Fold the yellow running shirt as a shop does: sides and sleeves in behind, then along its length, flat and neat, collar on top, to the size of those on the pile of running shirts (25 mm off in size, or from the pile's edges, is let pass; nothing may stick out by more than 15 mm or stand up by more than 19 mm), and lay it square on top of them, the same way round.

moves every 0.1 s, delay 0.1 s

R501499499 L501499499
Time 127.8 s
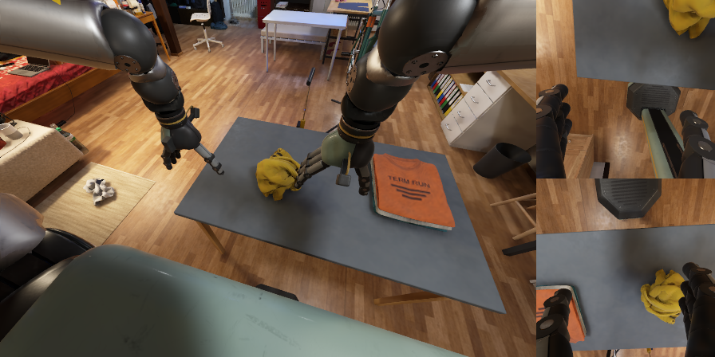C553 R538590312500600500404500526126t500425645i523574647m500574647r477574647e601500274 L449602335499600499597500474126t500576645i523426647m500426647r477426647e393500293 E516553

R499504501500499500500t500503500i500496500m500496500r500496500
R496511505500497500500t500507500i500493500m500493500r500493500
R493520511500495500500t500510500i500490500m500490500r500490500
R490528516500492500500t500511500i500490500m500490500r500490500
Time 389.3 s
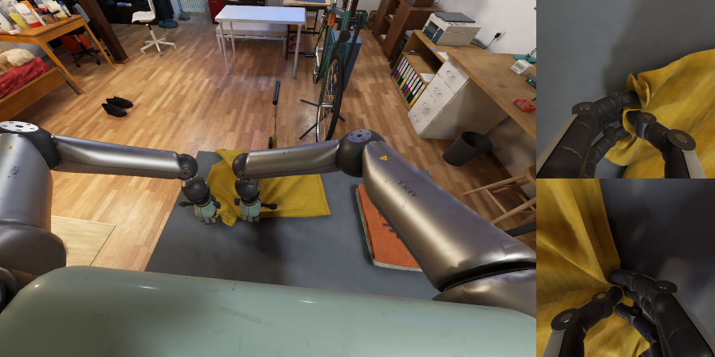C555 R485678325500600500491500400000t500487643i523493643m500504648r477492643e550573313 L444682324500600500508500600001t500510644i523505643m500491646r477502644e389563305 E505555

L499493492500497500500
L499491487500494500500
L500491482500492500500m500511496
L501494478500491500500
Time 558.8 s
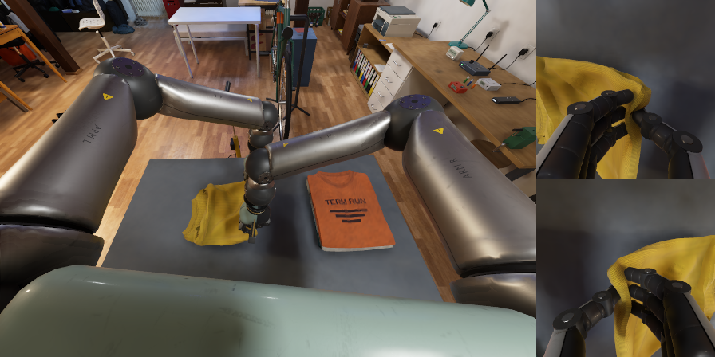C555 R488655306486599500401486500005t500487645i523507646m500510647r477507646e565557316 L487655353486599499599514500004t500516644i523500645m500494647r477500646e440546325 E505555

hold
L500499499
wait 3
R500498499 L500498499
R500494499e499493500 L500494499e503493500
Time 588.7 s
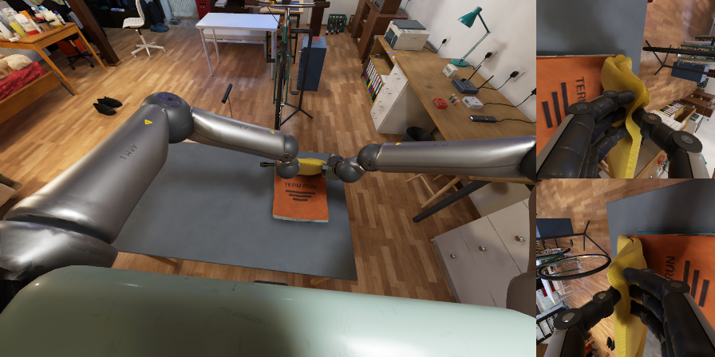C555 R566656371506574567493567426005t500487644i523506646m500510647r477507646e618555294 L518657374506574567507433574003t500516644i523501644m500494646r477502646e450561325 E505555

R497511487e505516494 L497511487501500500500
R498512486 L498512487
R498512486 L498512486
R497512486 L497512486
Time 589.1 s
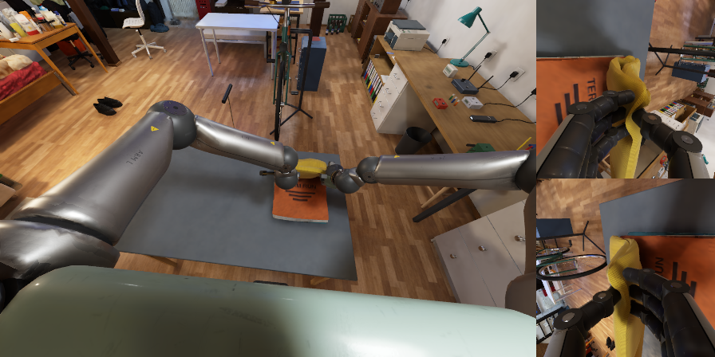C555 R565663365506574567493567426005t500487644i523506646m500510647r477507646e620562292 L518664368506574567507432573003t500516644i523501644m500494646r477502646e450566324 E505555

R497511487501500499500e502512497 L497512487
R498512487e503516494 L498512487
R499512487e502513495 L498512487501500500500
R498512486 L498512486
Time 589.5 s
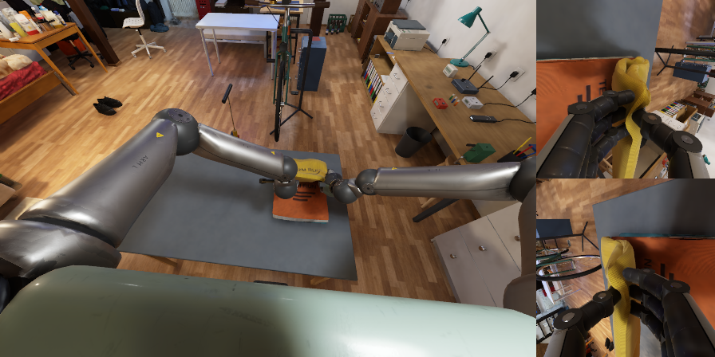C555 R565669360506573568494568427005t500487645i523506646m500510647r477507646e621567290 L517669363506573568507432573003t500516644i523501644m500494646r477502646e451570323 E505555

R498512486501500500500 L498512486
R498512487e501511496 L498512487
R498511488e503515492 L497513487
R498512486e501514494 L497512488501500499500
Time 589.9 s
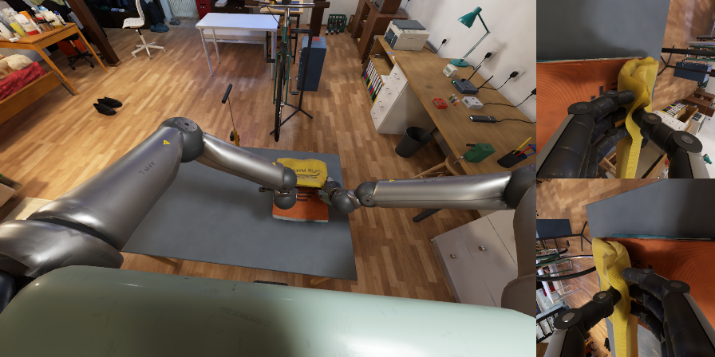C555 R565674355507573568494568427005t500487645i523506646m500510647r477506646e622572288 L517675357506573568507432573003t500516644i523501644m500494646r477502646e452575322 E505555

R498512486501500500500e501512495 L498512487
R497513487e501515493 L498513487
R498512487e500512495 L498512487
R498512487501500500500e500512495 L498513487501500500500
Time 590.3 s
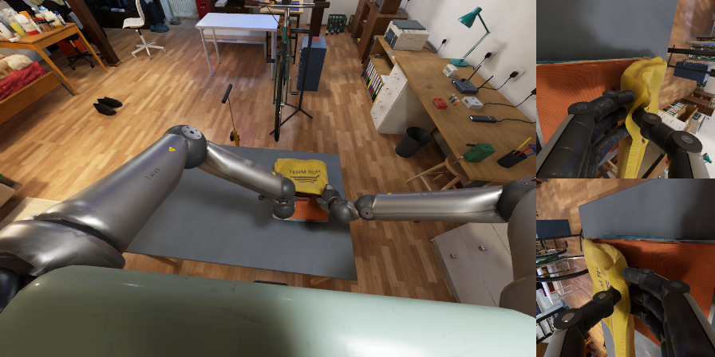C555 R564680350507573568494569428005t500487645i523506646m500510647r477506646e622576286 L516680353506573568507431572003t500516644i523501644m500494646r477502646e453578321 E505555

R498512487e500514493 L498512487
R498512488e499512495 L498512488
R498509490e498509498 L498510490
R499506492e499507497 L498506492
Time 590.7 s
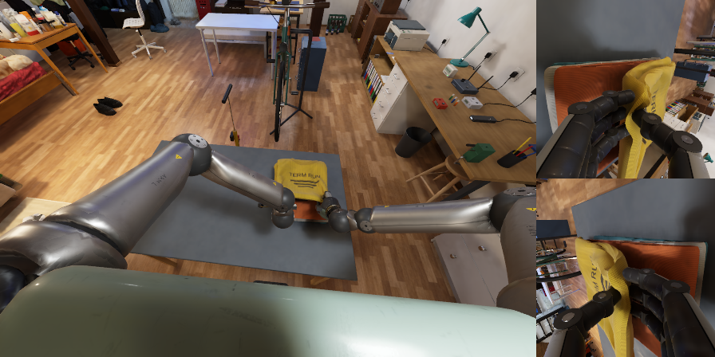C555 R563686345507572569493569428005t500487645i523506646m500510647r477506646e622582283 L516686348506572569507431572003t500516644i523501644m500494646r477502646e455583319 E505555

R499503495e500503498 L498502495
Re499502500
R499499499501500500500
L499499499
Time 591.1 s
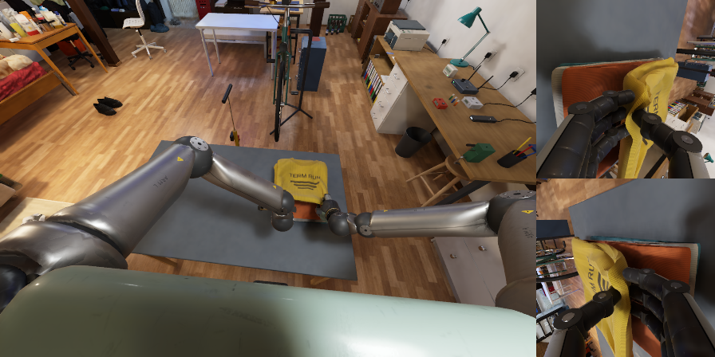C555 R564687344507572569494569428005t500487645i523506646m500510647r477506646e622583283 L516687347506572569507431572003t500516644i523501644m500494646r477502646e455584319 E505555

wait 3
L499499499
hold
hold
R498500497e501503497 L499500497
R498502495e501506495 L499502495
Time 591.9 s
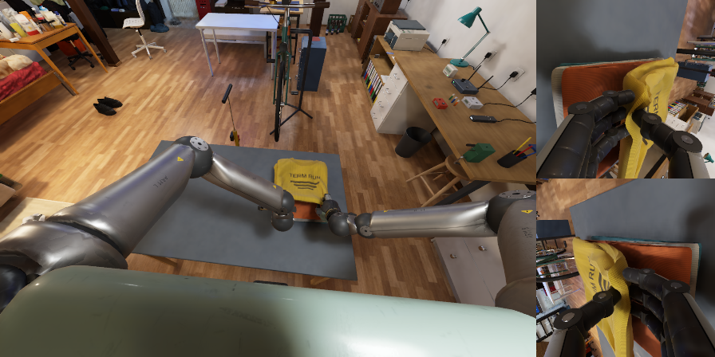C555 R563687344507572569493570429005t500487645i523506646m500510647r477506646e622583283 L516687347506572569507431572003t500516644i523501644m500494646r477502646e455584319 E505555

R499504493e501507494 L498504493
R499505491e501507494 L498505492
R499505491e500508495 L498505491
R499505491e500508495 L498505491
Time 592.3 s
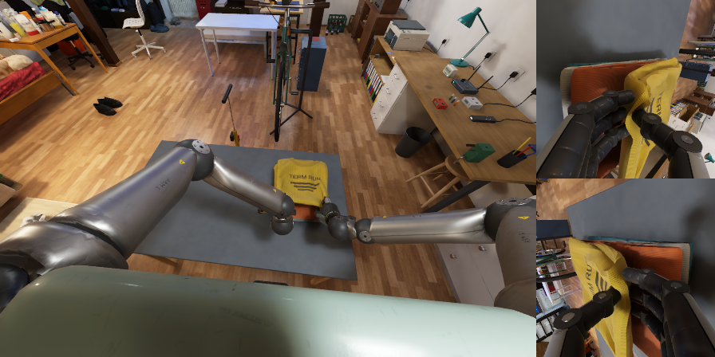C555 R563689341507572569493569428005t500487645i523506646m500510647r477506646e622586281 L516690344506572569507431572003t500516644i523501644m500494646r477502646e456585318 E505555

R498505491e500508495 L498506491
R498506491e500508494 L499506491
R499506492e499508495 L499506492
R499506491e499508495 L498506492501499500500
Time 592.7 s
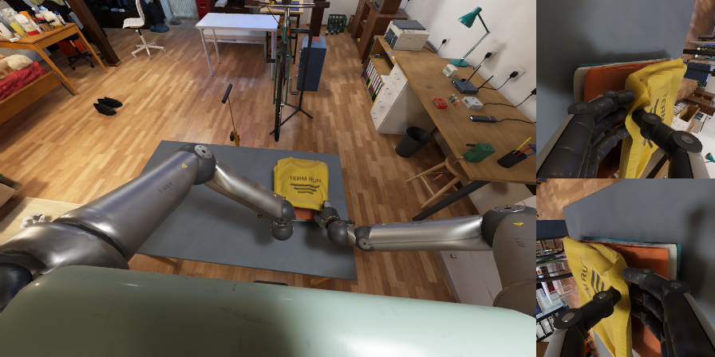C555 R563692337507572569493569428005t500487645i523506646m500510647r477506646e622590278 L516693340506572569507431572003t500516644i523501644m500494646r477502646e457588317 E505555

R498506491501499500500e498508496 L498506491
R498506491e498509495 L498506492501500499500
R499506492501500500500e498509495 L498507492
R499506492e497509495 L498507492
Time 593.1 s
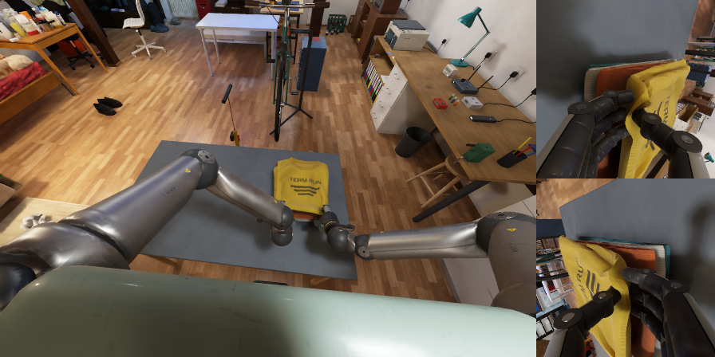C555 R563695334506571570494570429005t500487645i523506646m500510647r477506646e622593276 L515696337506571570506430571003t500516644i523501644m500494646r477502646e457591316 E505555

R498505493501500500500e498508495 L499505493501500500500
R498504494e498508495 L499503495
Re499505497
hold
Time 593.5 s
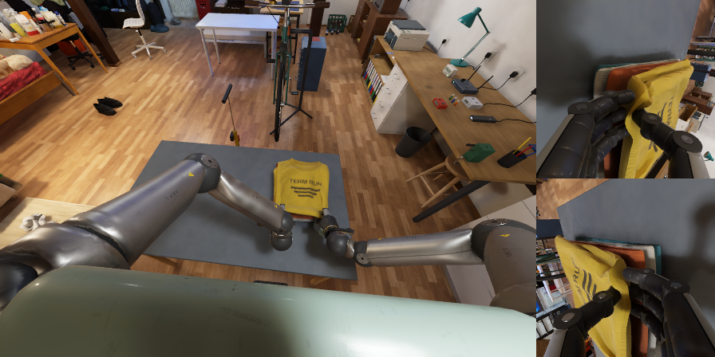C555 R562698332506571570493571429005t500487645i523506646m500510647r477506646e621597274 L515698335506571571506429570003t500516644i523501644m500494646r477502646e459593314 E505555

hold
hold
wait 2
R499502498501500500500 L499502498
R499504497 L498505497501500500500
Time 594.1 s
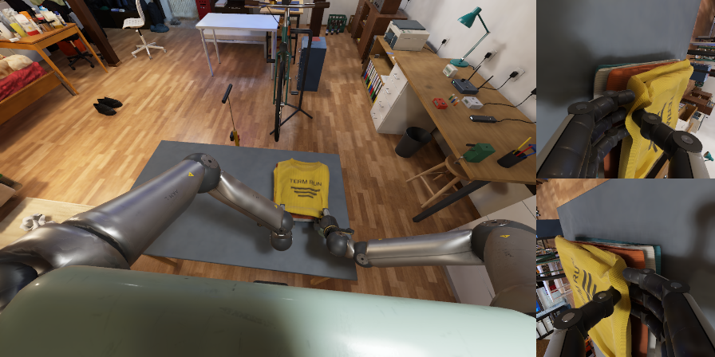C555 R563697332506571571493571430005t500487645i523506646m500510647r477506646e621597274 L515698335506571571506429570003t500516644i523501644m500494646r477502646e459593314 E505555

R499505497501500499500 L498506497
R499505497 L499505497501500500500
R499503497501500500500
hold
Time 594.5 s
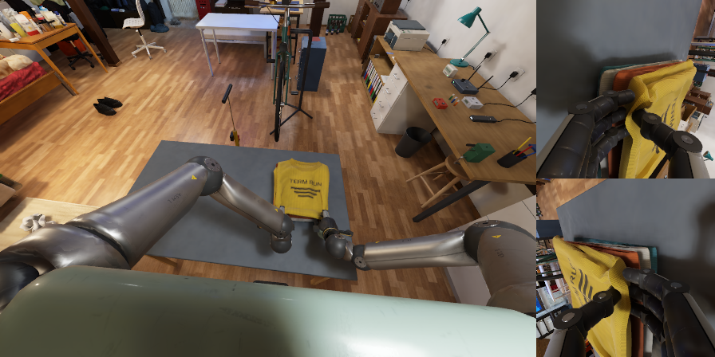C555 R563700332507569572494572431005t500487645i523506646m500510647r477506646e619599274 L515701334506570572507428569003t500516644i523501644m500494646r477502646e460594313 E505555

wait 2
Rt500516492i500494497m500489496r500492497 Lt500484493i500504498m500510496r500506497
Rt500506496i500503499m500499498r500502499 Lt500494497i500493501m500499499r500494500
R499499499t500490500i500517501m500513500r500516501 Lt500508500i500478502m500484500r500480501
Rt500481501i500519501m500518500r500518501 Lt500516501i500472502m500480500r500474501
Rt500478501i500523501m500521500r500522500 Lt500519501m500479500r500470500
